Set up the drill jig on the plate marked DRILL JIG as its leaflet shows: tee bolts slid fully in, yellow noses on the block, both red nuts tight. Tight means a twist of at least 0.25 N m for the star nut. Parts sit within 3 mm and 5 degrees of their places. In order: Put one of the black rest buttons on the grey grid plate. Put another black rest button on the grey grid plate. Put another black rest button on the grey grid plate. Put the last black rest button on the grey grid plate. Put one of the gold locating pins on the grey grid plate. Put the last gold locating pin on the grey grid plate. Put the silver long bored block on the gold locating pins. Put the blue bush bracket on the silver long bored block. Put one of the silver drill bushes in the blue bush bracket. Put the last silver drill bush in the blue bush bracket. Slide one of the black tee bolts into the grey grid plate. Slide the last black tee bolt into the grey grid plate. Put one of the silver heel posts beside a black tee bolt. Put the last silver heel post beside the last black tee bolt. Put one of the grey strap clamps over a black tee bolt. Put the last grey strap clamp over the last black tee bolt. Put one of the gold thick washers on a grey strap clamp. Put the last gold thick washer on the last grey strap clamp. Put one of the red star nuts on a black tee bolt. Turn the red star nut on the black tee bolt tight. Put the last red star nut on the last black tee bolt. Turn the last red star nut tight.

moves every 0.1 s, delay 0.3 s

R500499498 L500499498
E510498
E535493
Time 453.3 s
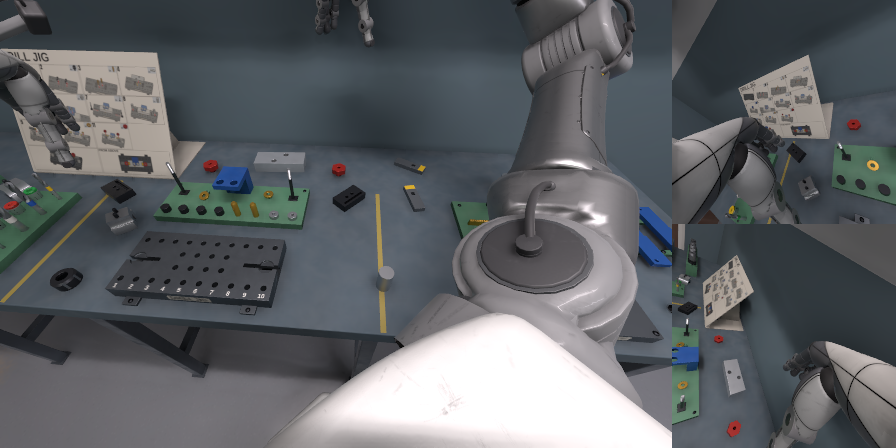C548 R502526393500600500438500578104t509490633i525612635m507613635r489613631e586526356 L392552343500600500562500422104t509510633i525388635m506387635r489387631e367523249 E462548

E569487
E600481
E620477
E622477
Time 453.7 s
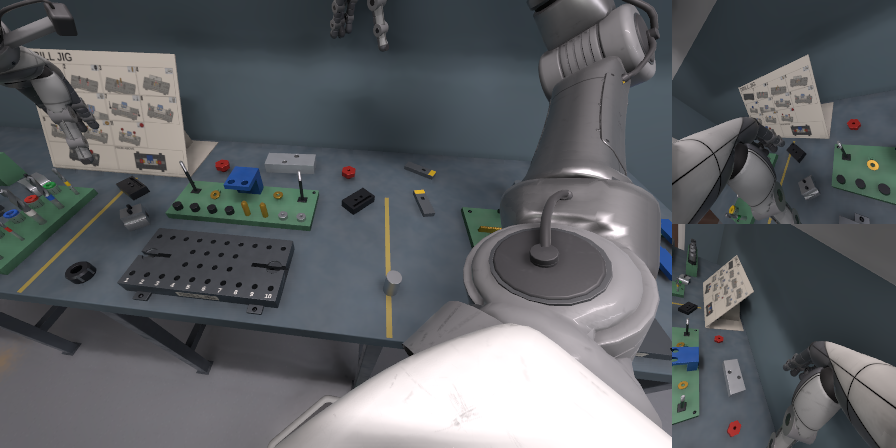C547 R521526391500600500447500585104t509490633i525612635m507613635r489613631e600526345 L406552354500600500553500415104t509510633i525388635m506387635r489387631e370523264 E468547

E606480
E574486
hold
hold
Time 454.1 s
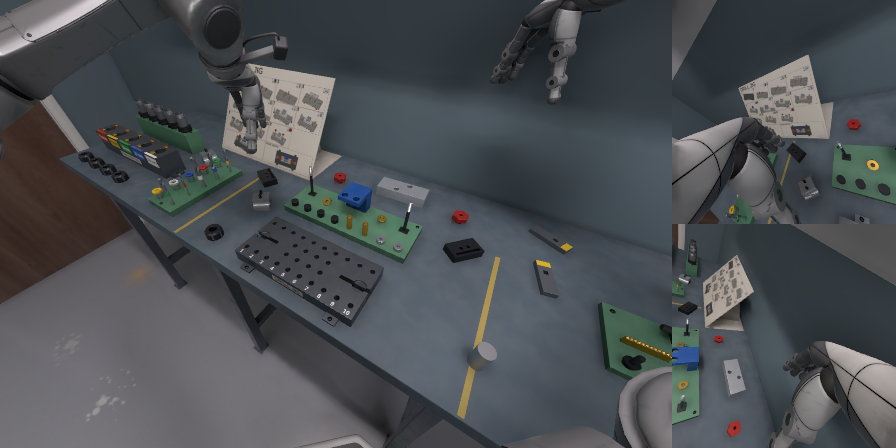C542 R587528365500600500489500599104t509490633i525612635m507613635r489613631e639528290 L468554381500600500511500401104t509510633i525388635m506387635r489387631e397525315 E494542

hold
hold
hold
hold
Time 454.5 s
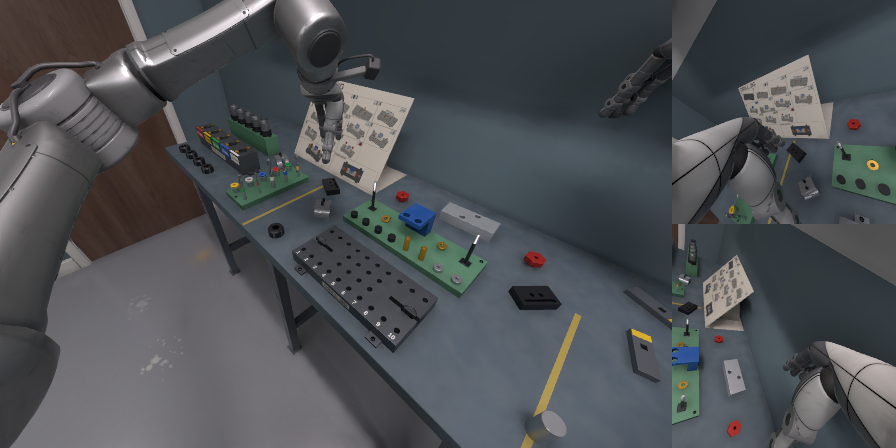C540 R612529346500600500508500600104t509490633i525612635m507613635r489613631e648529262 L498554384500600500492500400104t509510633i525388635m506387635r489387631e415526332 E505540

hold
B500503497
B500510488
B500520476
B501530464
B502539454
B503547444
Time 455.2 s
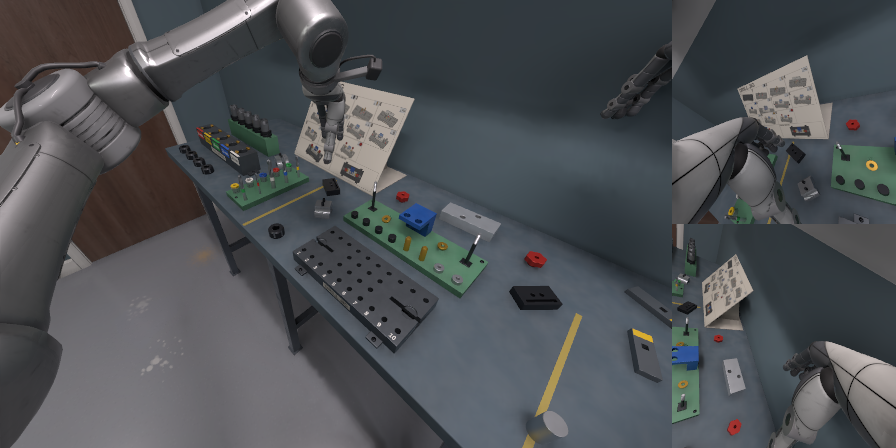C540 R612529345499600500508500600104t509490633i525612635m507613635r489613631e647529261 L498554384500600500492500400104t509510633i525388635m506387635r489387631e414526332 E505540

B503554436
B504560429
B504563424
B505565421
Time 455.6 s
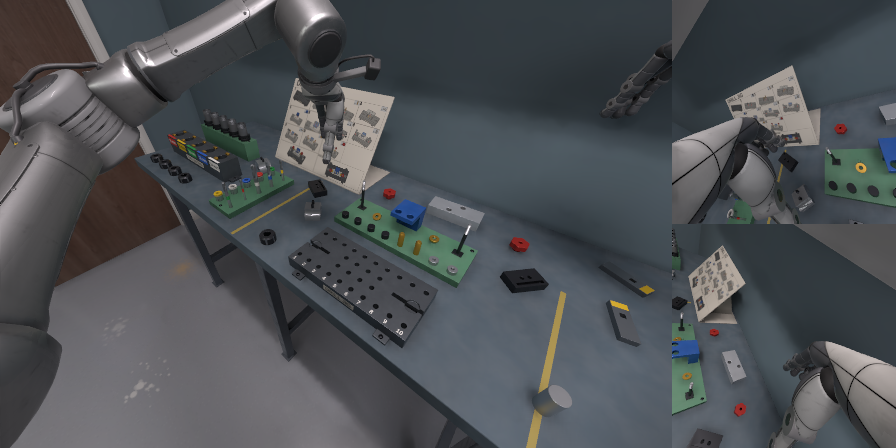C540 R612529345500600500508500600104t509490633i525612635m507613635r489613631e648529262 L498554384500600500492500400104t509510633i525388635m506387635r489387631e414526333 E505540

B505566420
B505566421
B504564424
B504559429
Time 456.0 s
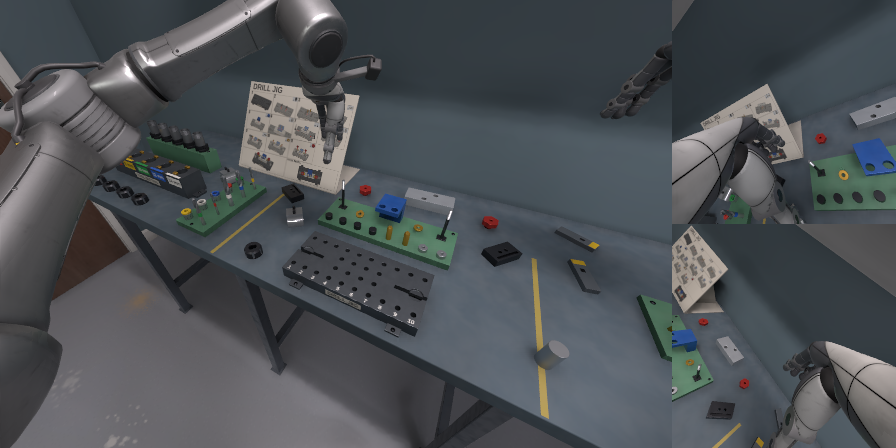C540 R612529345500600500508500600104t509490633i525612635m507613635r489613631e648529262 L498554384500600500492500400104t509510633i525388635m506387635r489387631e415526333 E505540

B503553436
B502547444
B502538455
B501529465
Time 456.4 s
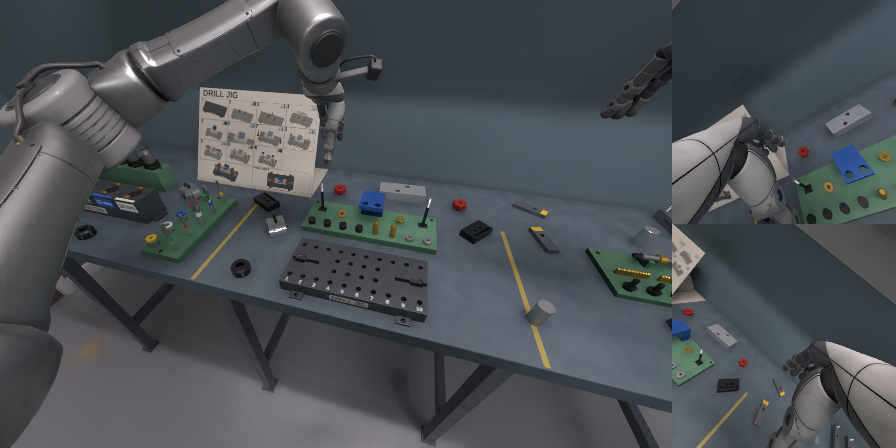C540 R612529345500600500508500600104t509490633i525612635m507613635r489613631e647529258 L498554384500600500492500400104t509510633i525388635m506387635r489387631e416526335 E505540

B501520477
B500509489
hold
hold
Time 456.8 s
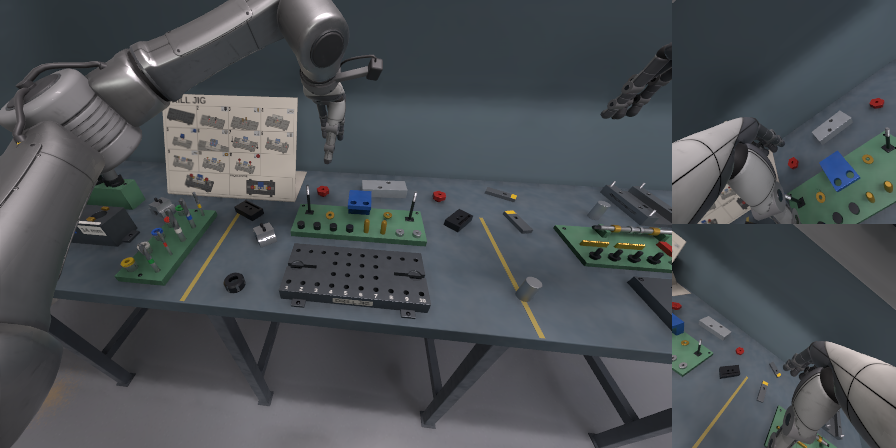C540 R612529345500600500508500600104t509490633i525612635m507613635r489613631e648529260 L498554384500600500492500400104t509510633i525388635m506387635r489387631e416526333 E505540

hold
hold
hold
hold
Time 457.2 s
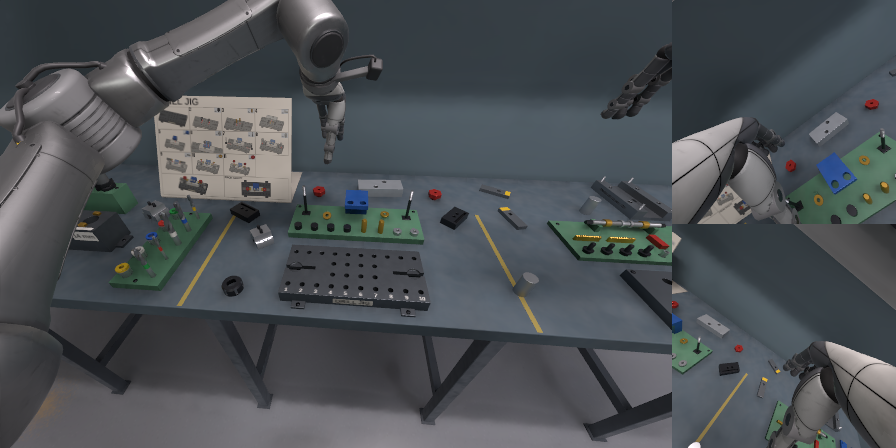C540 R612529345500600500508500600104t509490633i525612635m507613635r489613631e648529261 L498554384500600500492500400104t509510633i525388635m506387635r489387631e415526333 E505540

Li498500500m499514500r500505501
Li495500500m499542489r499529498
Li493500500m499560463r499563474
Li494500500m501548448r501562447
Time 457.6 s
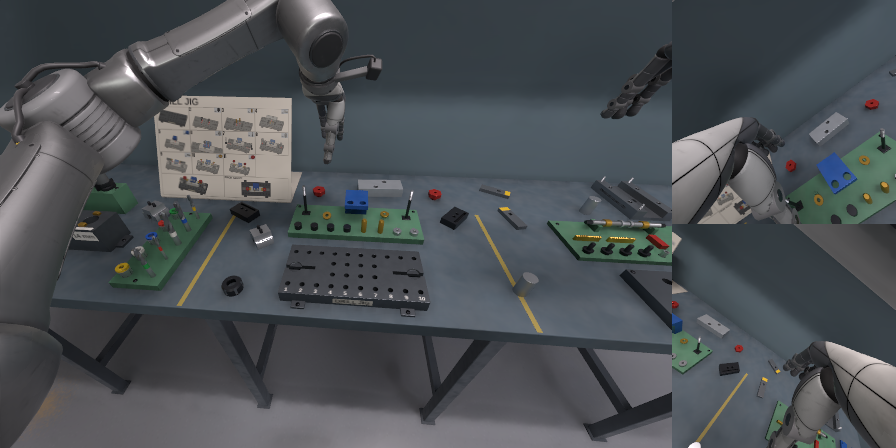C540 R612529345500600500508500600104t509490633i525612635m507613635r489613631e648529261 L498554384500600500492500400104t509510633i525388635m506388635r489387631e415526333 E505540

Lm501522458r505534447
Lm501505481r502507469
Lm500501495r499501491
Lr500501495
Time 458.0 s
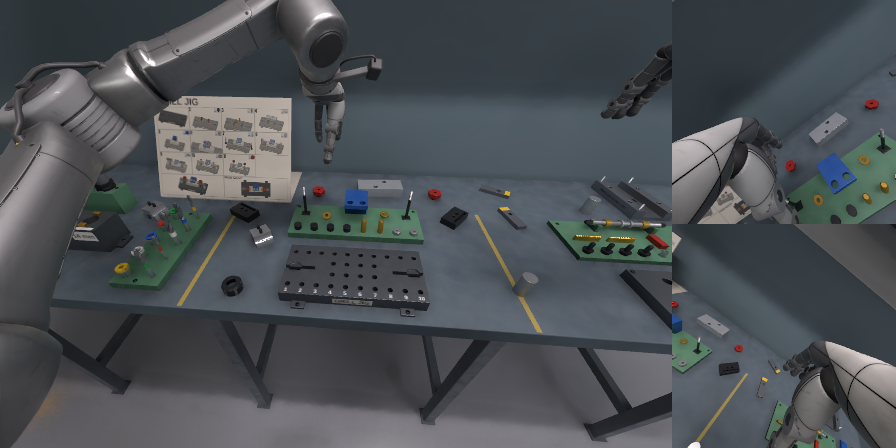C540 R612529345500600500508500600104t509490633i525612635m507613635r489613631e648529261 L498554384500600500492500400074t509510633i518388635m506451591r490455593e415526333 E505540

Lm500500499
hold
Rm500499500
Ri497500500m499484499r500491501
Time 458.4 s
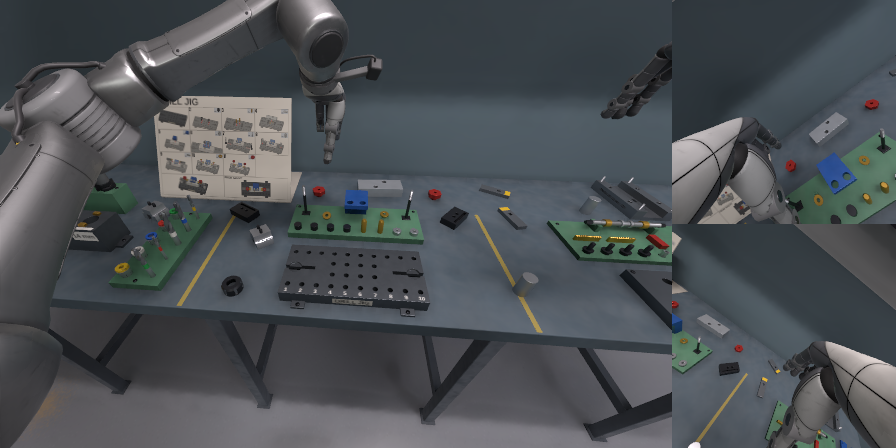C540 R612529345500600500508500600104t509490633i525612635m507613635r489613631e648529261 L498554384500600500492500400073t509510633i517388634m506453581r489457574e415526333 E505540

Ri494500500m498457486r499460495
Ri493500499m499441461r500434467
Ri494500499m501454449r500444446
Rm502479461r502473451
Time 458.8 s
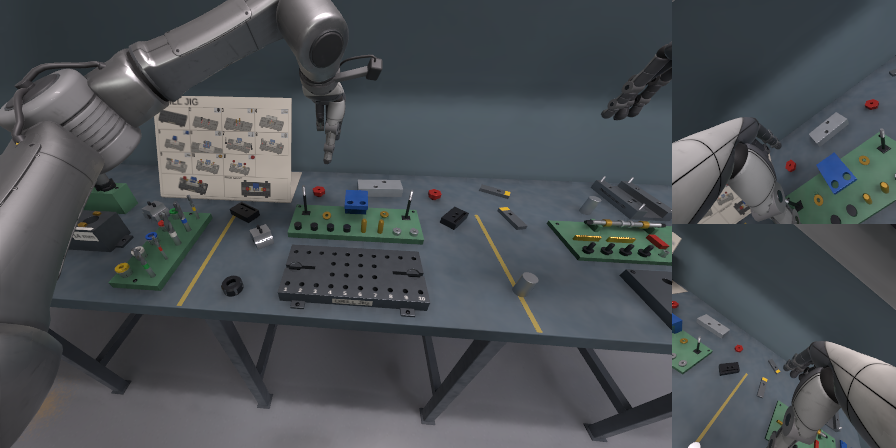C540 R612529345500600500508500600096t509490633i522612635m505593633r488599632e648529261 L498554384500600500492500400073t509510633i517388634m506453581r489457572e415526333 E505540

Rm501495482r501496473
Rm501499495r501500490
Rr500500495
Rm500500499
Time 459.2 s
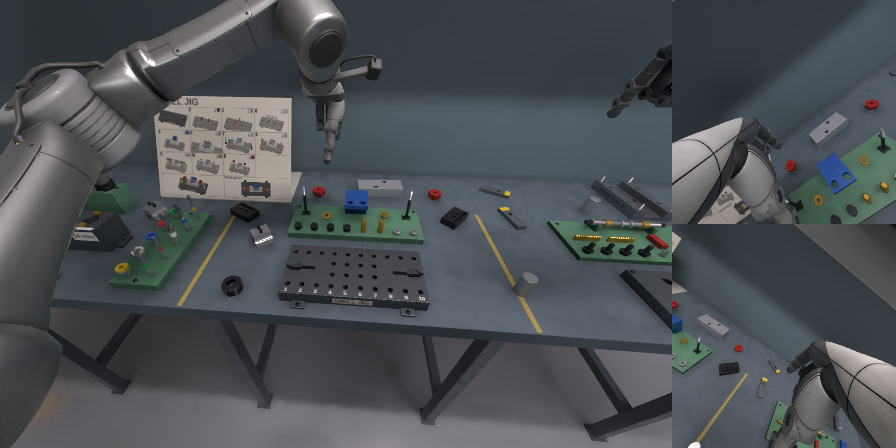C540 R612529345500600500508500600074t509490633i516612634m506547583r489543578e648529261 L498554384500600500492500400073t509510633i517388634m506453581r489457572e415526333 E505540

hold
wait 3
R496511491t501505501i500492502 L498504489500495500500t501495501i500508501
R492523483t501508501i500488502 L497513483500490500500t501492501i499511501
R490533476t502511500i500486501 L498529492500486500500t502489501i500513501
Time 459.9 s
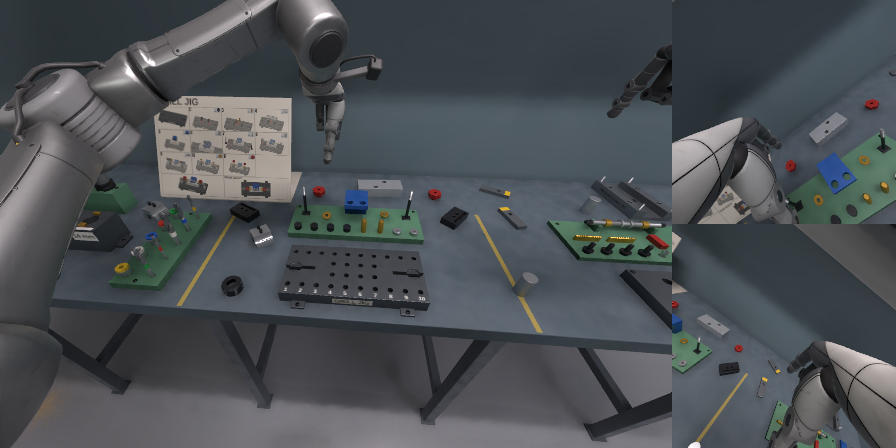C540 R612529345500600500508500600074t509490633i516612634m507547580r489543571e648529261 L498554384500600500492500400073t509510633i517388634m506453581r489457572e415526333 E505540

R489537474t502510500i500488500 L496543507500483500500t502489500i500511500
R488541474t501510500i500490500 L483546510500481500500t502491500i500510500
R488541474t501509500i500490500 L468539505500481500500t502491500i500510500
R487540472500500500500t502510500i500490500 L455526494500481500500t502491500i500510500
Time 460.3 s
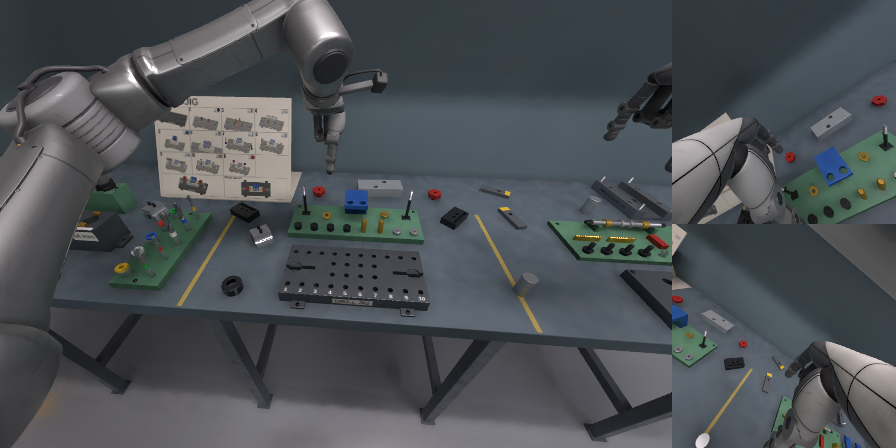C540 R610538340500600500508500600059t510498634i516600636m507547580r489543571e651530253 L498560381500600500504500400060t510502634i516399635m506453581r489457571e415527333 E505540

R487538472t502510500i500489500 L450517486501481500500t502490500i500511500
R490532477t502510500i500489500 L459525486500481500500t502491500i500511500e480504493
R494525484t501509500i500495500 L473539491499482501500t502491500i500511500e492510498
R498515493t501508500i500495500 L488542497499486501500t501492500i499505500
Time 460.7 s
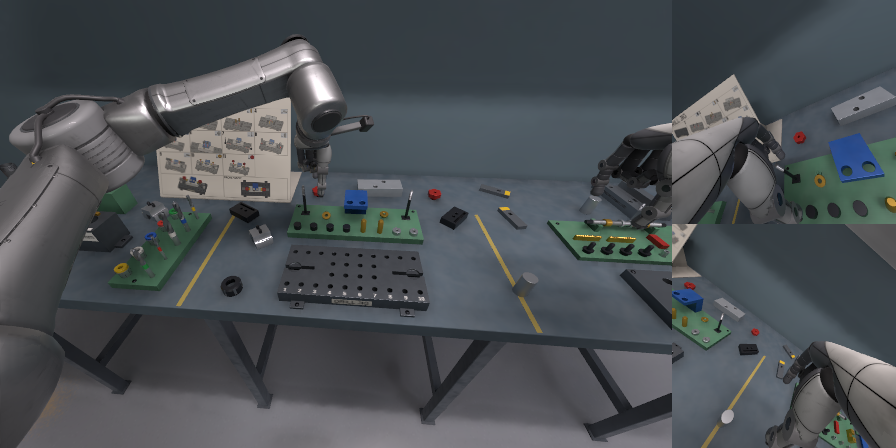C540 R605556329501600500508500600041t512510634i516587636m507547580r489543571e650522232 L486577382500600500532500405041t512490634i517412635m506453581r489457571e410534332 E505540

Rt500499500i500498500 L497535499500490501500t501493500i499505500
Rt500505499i501488498m500500499r500500499 L499519499t500502500i500502500
Rt500499500i500499500m500500501r501500500 L499505498500498500500t500493498i501513497m500500498r500499499
Rt501504500m500500501r500500501 L498499498t500499500i500501500m500499500r500499500
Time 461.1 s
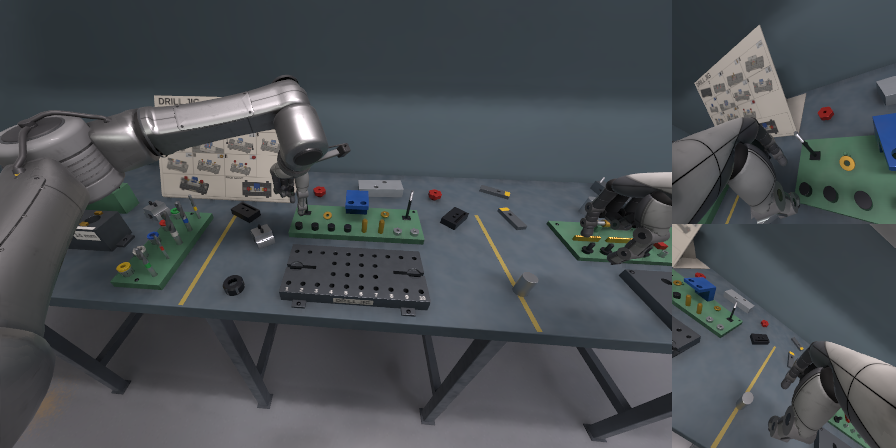C540 R603567322500600500508500600024t514522634i516577636m507547580r489543571e644506222 L474593379500600500556500417023t514478634i516424636m506453580r489457571e406540332 E505540

Rt500507499i500496499m500501500r500501500 Lt501496500
Rt501518496i502483495m500500497r500500497 Lt500500501i500496501m500500501
Rt500501500i500502500m499500500r500499500 Lt501488498i502512497m500500499r500500498
Rm500500501r500500501 Lt500498500i499499500m500501500r500501500
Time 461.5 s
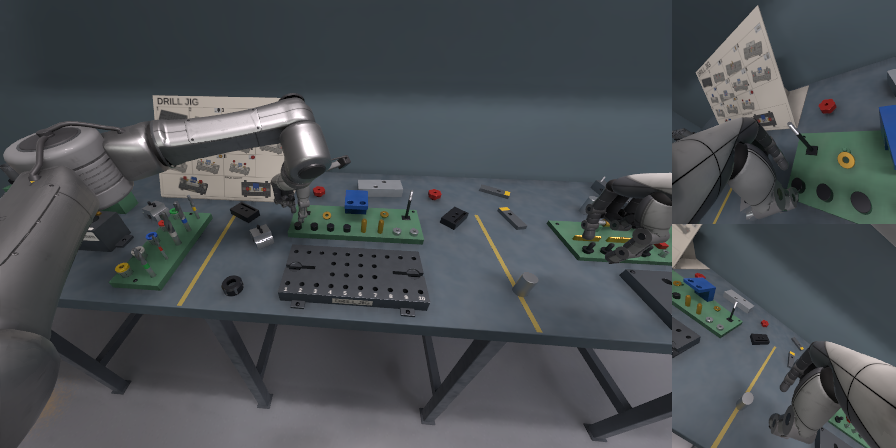C540 R603567322500600500508500600021t514524634i517575636m507547581r489543571e644506222 L474596379500600500559500419016t515474634i517430635m507453579r489456571e406541332 E505540

Rr500500502
R499498497t499496501 Lm500500501
Li500497500
hold
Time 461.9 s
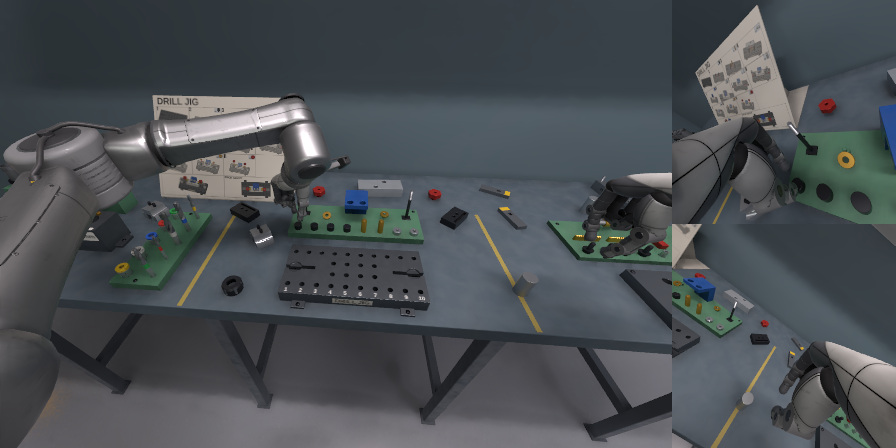C540 R603567322500600500508500600016t515528633i517573635m507547580r489543571e644506222 L474596379500600500558500419010t515469633i517432635m507453580r489457571e406541332 E505540

hold
L499509496
L499518494
L498520496
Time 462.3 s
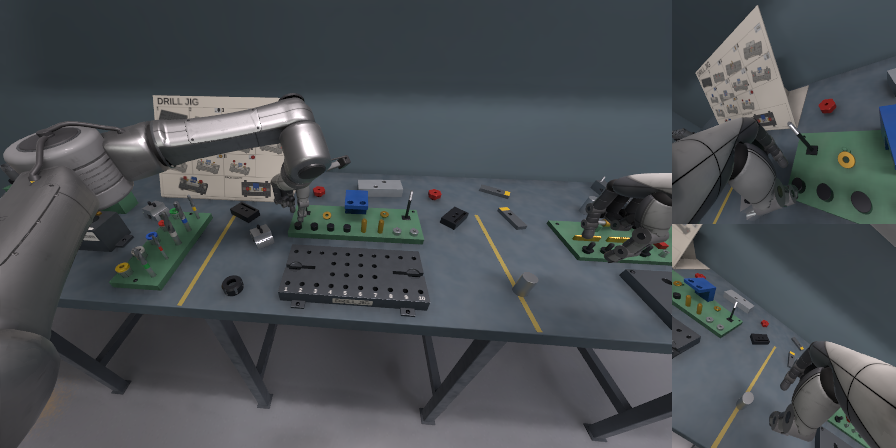C540 R603566322500600500508500600020t514525634i517575635m507547580r489543571e644506221 L474596379500600500558500419015t515472634i516427635m507453580r489457571e406541332 E505540

L498516498
L499509498
hold
L499500499
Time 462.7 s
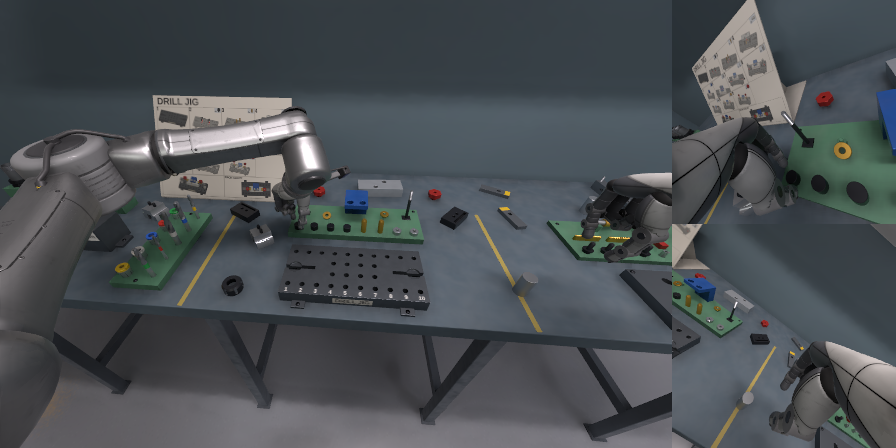C540 R603566322500600500508500600020t514525634i517575635m507547580r489543571e644506221 L474602378500600500558500419016t515472634i517427635m507453580r489457571e406544332 E505540

Lt501497500i500502500
Lt501495500i500503500
Li500503500
Lt501495500i500504500
L499500500t501495500i500504500
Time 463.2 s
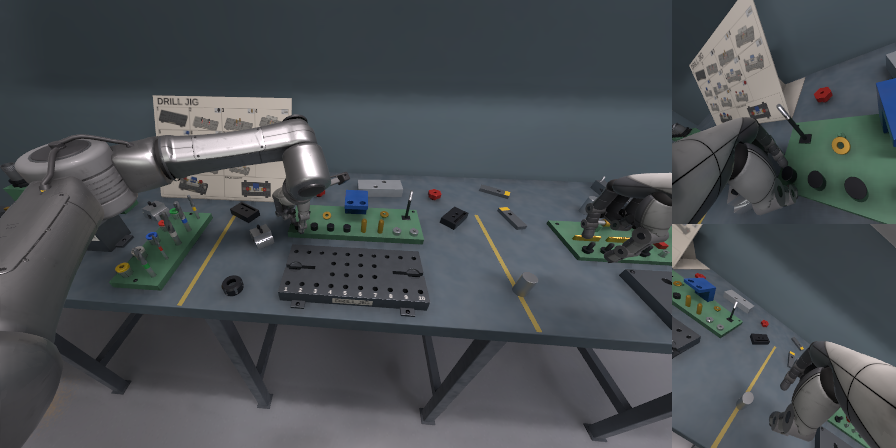C540 R603567322500600500508500600020t514525634i517575635m507547580r489543571e644506222 L474605377500600500558500419014t515471634i517428635m507453580r489457571e406545332 E505540

Lt501494500i500504500
Lt501493499i500504500
Lt501492499i499499500
Lt502491499i500499500
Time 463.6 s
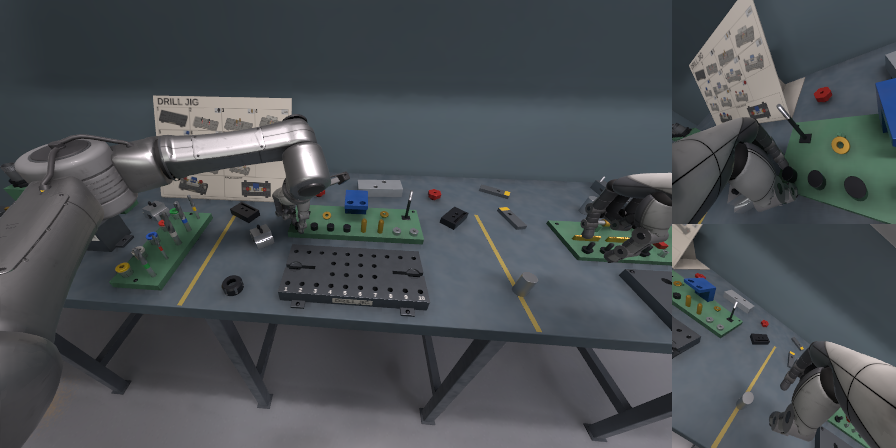C540 R603566322500600500508500600020t514525634i517575635m507547580r489543571e644506222 L474604377500600500558500419011t515469635i517431635m507453580r489457571e406545332 E505540

hold
L499501500500500501500t502490499
Lt502490499
L498501501t502489499
